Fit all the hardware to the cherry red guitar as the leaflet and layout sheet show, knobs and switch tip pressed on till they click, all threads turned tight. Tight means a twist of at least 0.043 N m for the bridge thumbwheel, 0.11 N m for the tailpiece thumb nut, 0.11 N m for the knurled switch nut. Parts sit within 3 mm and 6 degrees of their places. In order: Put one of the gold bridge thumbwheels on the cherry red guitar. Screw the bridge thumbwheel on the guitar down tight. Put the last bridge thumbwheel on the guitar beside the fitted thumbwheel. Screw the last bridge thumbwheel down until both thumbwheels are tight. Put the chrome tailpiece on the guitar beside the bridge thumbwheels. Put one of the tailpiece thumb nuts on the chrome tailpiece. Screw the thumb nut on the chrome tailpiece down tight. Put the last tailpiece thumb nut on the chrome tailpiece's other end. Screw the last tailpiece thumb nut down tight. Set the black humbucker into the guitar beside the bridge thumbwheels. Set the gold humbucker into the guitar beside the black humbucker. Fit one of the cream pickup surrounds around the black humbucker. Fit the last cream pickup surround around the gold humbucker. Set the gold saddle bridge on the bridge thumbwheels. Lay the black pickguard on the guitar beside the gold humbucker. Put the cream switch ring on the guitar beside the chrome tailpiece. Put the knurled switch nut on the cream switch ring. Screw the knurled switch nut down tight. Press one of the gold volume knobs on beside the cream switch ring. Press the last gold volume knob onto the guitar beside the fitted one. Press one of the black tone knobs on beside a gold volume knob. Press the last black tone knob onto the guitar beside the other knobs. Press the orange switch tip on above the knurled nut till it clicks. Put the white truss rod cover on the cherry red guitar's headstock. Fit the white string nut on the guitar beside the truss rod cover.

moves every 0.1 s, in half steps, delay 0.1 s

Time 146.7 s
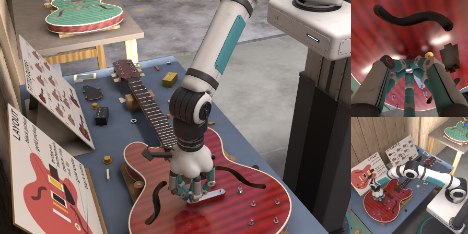C534 R502674423500600500584500554014t500485646i514495646m509512646r491512646l486496646e552548487

hold
hold
R500500504
R500502504
R502506504
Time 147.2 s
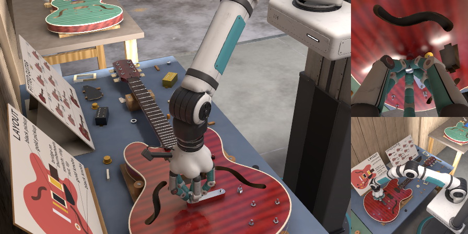C534 R502675424500600500584500554014t500485645i514496646m509512646r491512646l486495646e552548487

R502506504
R502506504
R502506504
R502504504
Ri492502496m497494497r505493496
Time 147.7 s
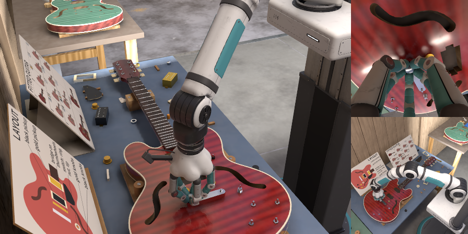C534 R502677424500600500584500554014t500485645i514496646m508512646r491512646l486495646e551550487

hold
hold
R502498504500518500500
R502498504500542500500
R502498504500572500500
R502498504500596500500
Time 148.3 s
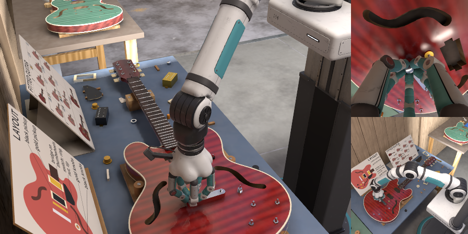C534 R502677424500600500594500535014t500485645i514495646m509512646r491512646l486495646e551550486

R502498504500606500500
R502498504500608500500
R500498504500610500500
R500498504500610500500
R502498504500608500500
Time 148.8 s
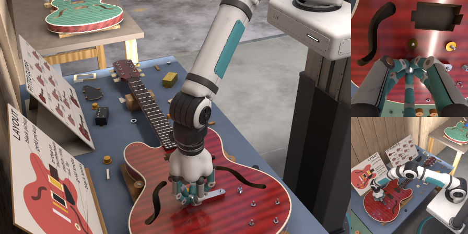C534 R502677424500600500581500442014t500485645i514495646m509512646r491512646l486496646e551550486

R502498504500608500500
R502498504500610500500
R500498504500610500500
R500498504500610500500
R502498504500608500500
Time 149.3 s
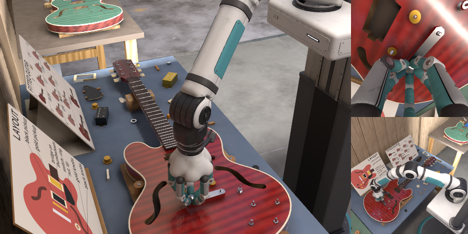C534 R502677424500600500495500400014t500485645i514495646m509512646r491512646l486496646e551550486

R502498504500608500500i493503496m495494496
R502498504500610500500
R502498504500610500500
R502496504500608500500
R502496504500608500500
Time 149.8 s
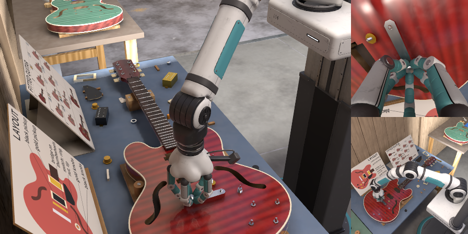C534 R502677424500600500413500451014t500485645i514495646m509512646r491512646l486496646e551550486

R502498504500610500500
R502498504500610500500
R502498504500610500500
R502498504501608502500
R502498504501608502500
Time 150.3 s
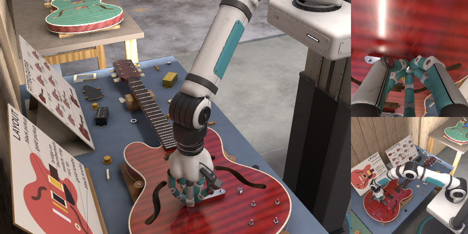C534 R502677424500600500412500547014t500485645i514495646m509512646r492512646l486496646e551550486

R502498504498610501500
R500498504498610501500
R500498504500608500500
R501498502500608500500
R501498502500596500500
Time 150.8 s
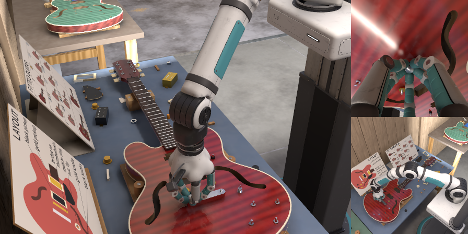C534 R502677424500600500492500600014t500485646i514495646m509512646r492511646l486495646e551550486

R502496504500576500500
R500496504500548500500
hold
hold
Rt500505498m497494497r503493496
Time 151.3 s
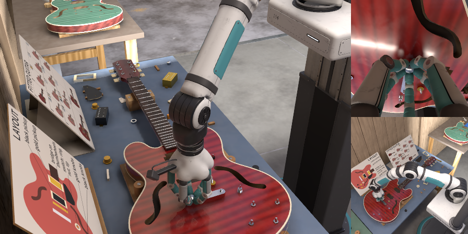C534 R502677424501600500539500592014t500485646i514495646m509512646r491511646l486495646e551550486

R501498502501496502500t500502499i497502498m498497498r502497498l504501498
R501498502501490502500t500500499i501500500m500501500r501500500l501500500
R502498504500474500500t500499500r500501500l499500500
R500498504500456500500m501501500
R500496504500430500500t500499500i501499500r499501500l499500500
R501496502499408498500t500498500i502499500m502501500r499501500l499500500
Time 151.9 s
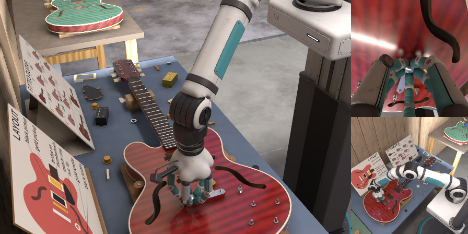C534 R502677424500600501522499597016t500483646i516495646m509513646r490512647l484494647e551550486

R501496502499396498500r499502499l499500499
R502496504500394500500m501501500
R502496504500396500500t500501500r500501500
R503496501500396500500t500501500m501502500r499502501l498500500
R501498502499396498500t500499500i501500500
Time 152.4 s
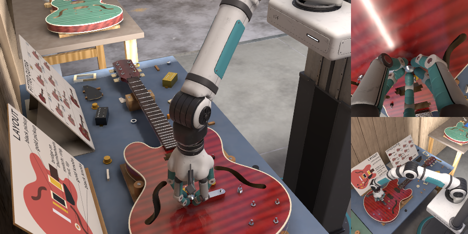C534 R502677424500600501436499577020t500481646i517494646m511514646r489514646l483494646e551550486

R501498502499394498500
R500498504500394500500
R502496504500396500500i501500500
R504496503499396498500
R501496502499396498500
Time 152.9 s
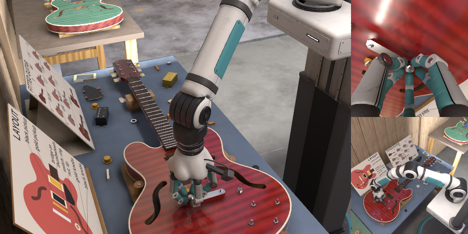C534 R502677424500600501400500492023t500481646i518494646m512516646r489515647l482494646e551550486

R499498503500396500500
R501498502500394500500
R504498503500394500500
R502498504500396500500
R501498502500396500500
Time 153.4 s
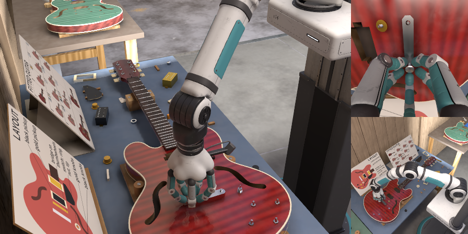C534 R502677424500600501451501413023t500481646i519494646m512516646r489515647l482494646e551550486

R501496502499394498500
R502498504499394498500
R502498504500396500500
R502498504500396500500
R501498502500396500500
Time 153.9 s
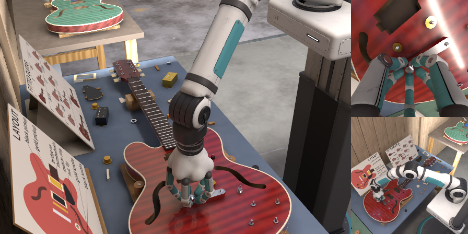C534 R502677424500600501543500410023t500481646i519494646m512516646r489515647l482494646e551550486

R501498502500396500500
R502498504500394500500
R502498504499394498500
R502498504499396498500
R501498502498410501500
